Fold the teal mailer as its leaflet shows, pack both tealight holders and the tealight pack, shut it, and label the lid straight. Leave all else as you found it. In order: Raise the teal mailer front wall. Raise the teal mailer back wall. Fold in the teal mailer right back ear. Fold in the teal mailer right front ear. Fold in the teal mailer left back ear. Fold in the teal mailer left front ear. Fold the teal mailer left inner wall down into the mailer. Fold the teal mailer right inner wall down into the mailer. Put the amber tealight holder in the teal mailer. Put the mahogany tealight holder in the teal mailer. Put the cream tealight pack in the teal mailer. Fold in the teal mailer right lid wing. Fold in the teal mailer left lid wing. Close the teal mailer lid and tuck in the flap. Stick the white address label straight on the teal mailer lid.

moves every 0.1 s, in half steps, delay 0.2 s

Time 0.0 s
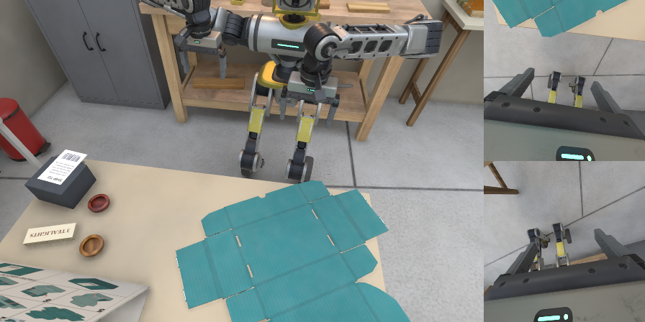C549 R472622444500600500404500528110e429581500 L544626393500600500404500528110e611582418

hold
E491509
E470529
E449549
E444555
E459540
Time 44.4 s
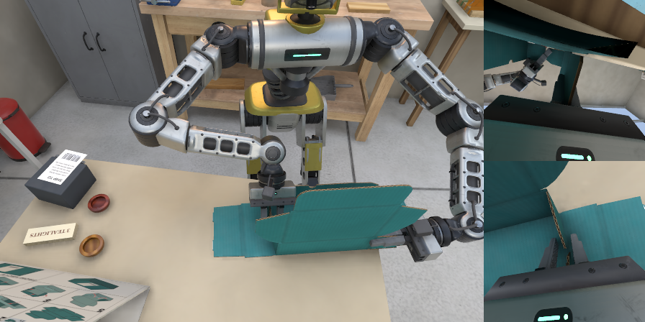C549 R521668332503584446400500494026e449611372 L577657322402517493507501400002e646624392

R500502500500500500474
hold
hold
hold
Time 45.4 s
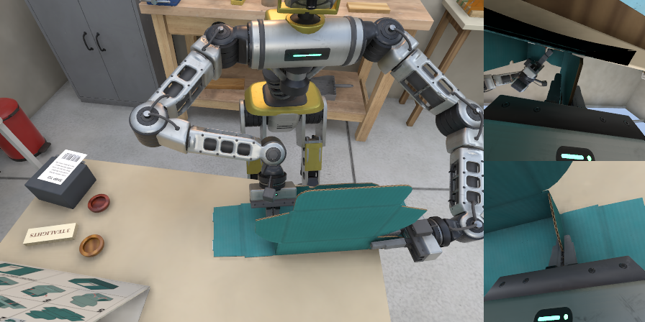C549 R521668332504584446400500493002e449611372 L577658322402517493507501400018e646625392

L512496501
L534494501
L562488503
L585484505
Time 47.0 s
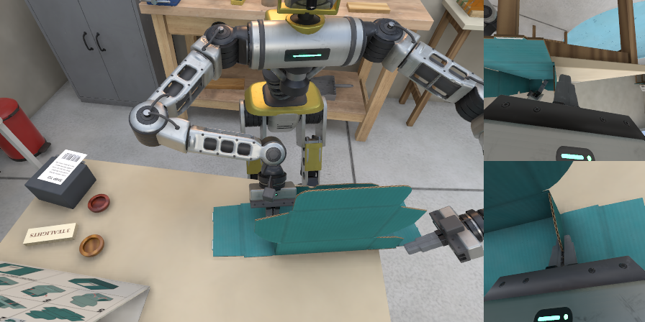C549 R521668332503584446400500493002e449610372 L597663318420558487500479402000e654612394

L490504547479506484500
L483502566462512473500
L468500571457518463500
L451498560464520455500
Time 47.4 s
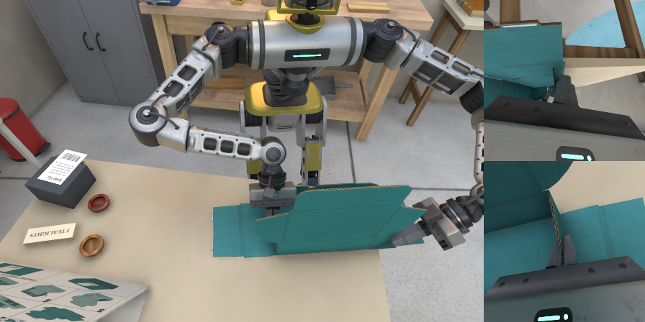C549 R521668332504584446400500493002e449610372 L593664328427566480492463407000e661608402

L443498543472520448500
L444496527473520442500
L447496511473520440500
L450494496473520438500
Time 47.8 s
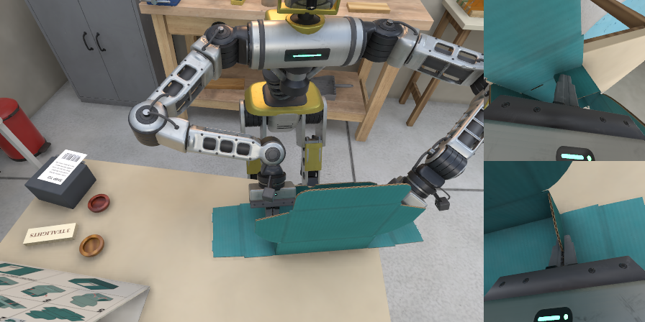C549 R521668332504584446400500493002e449610372 L582663338452583471462451422000e661600400

L452492484475520438500e418468411
L456492474477520438500e402466412
L459492467477522444500e395468425
L465492463476524452500
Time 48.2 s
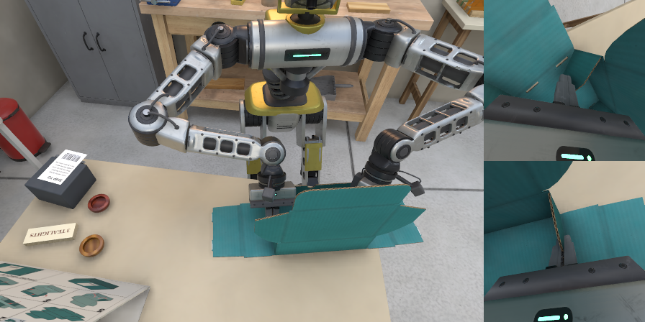C549 R521668332504584446400500493002e449610372 L572662335488590459430463439000e644593381

L473492460479524466500
L483496461484520481500
L496500482496508494500
L509502517509490507500
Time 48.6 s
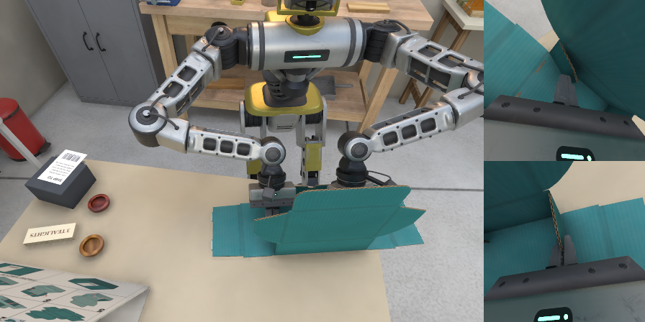C549 R521668332503584446400500494002e449610372 L565660327504584446413476457000e629589373

L519504541518478521500
L530508542521474536500
L535510535520476550500
L541510529521478558500
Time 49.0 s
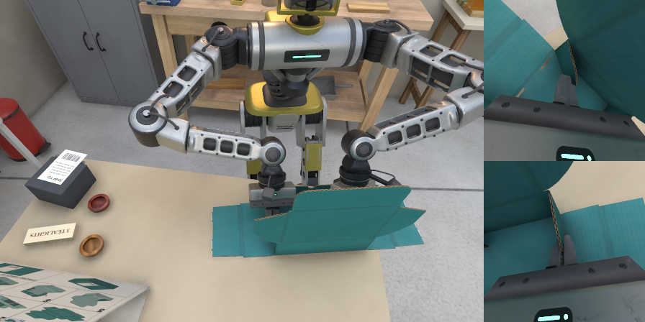C549 R521668332503584446400500494002e449610372 L569661333497589455423469444000e637591377

L553506528523482560500
L567500532525488560500
L562498527518494547500
L535498511508496523500
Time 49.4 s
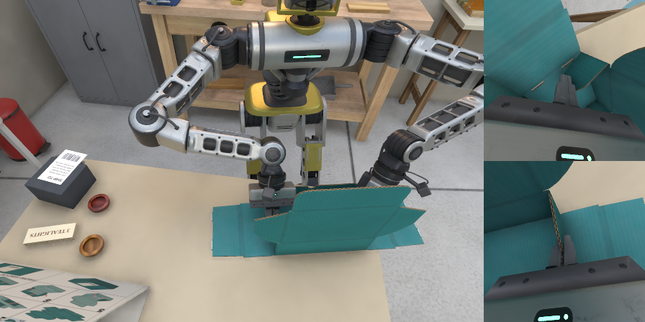C549 R521668332503584446400500494002e449610372 L581662340463587468450452428000e659597397

hold
hold
hold
L500500500
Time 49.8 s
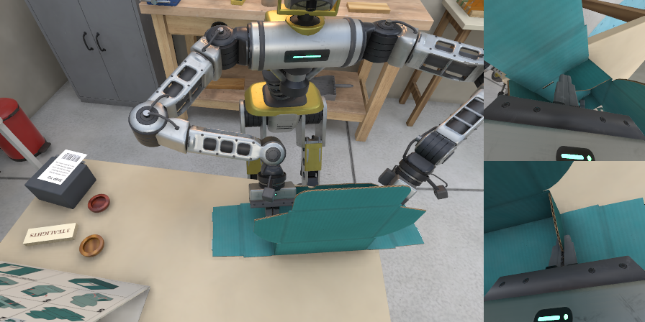C549 R521668332503584446400500494002e449610372 L585662341454584470456450425000e663598403

L502500504500502500500e502494504
L522498524499516510500e519498537
L544498550496532520500
L558496563494540525500
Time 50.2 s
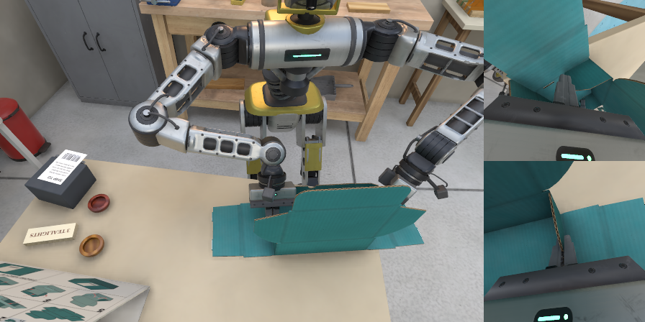C549 R521668332504584446400500494002e449609372 L587662344451583472454448428000e665598406

L558494571494544527500e528522590
L557494576494548527500e521520583
L532500576494538523500e511512559
L492506569495524514500e507500540
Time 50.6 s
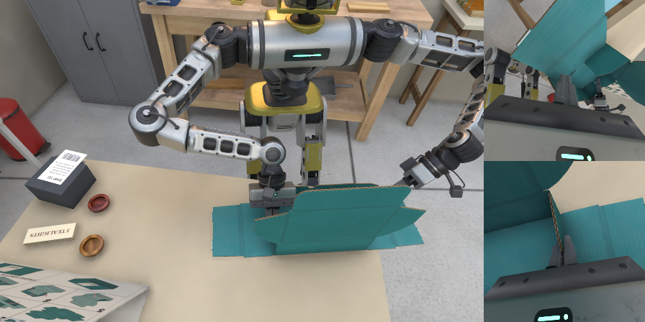C549 R521668332503584446400500494002e449610372 L599661359430570488445436446000e671601426

L460510546499512506500
L443510513500504500500
L456510482499502494500
L486506455501500488500
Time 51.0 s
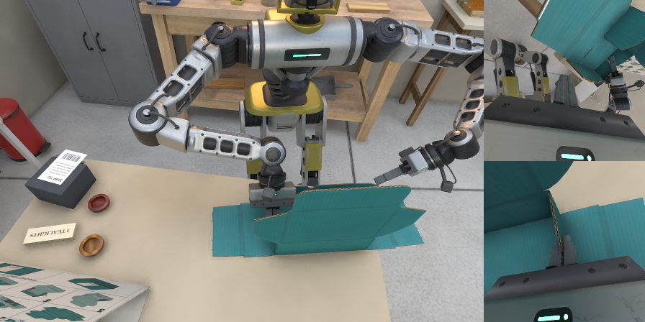C549 R521668332503584446400500494002e449610372 L593662368424565495444431454000e672603428

L492506432502500482500
L479508419502500476500
L458508425507502461500e452498386
L441508443511502445500
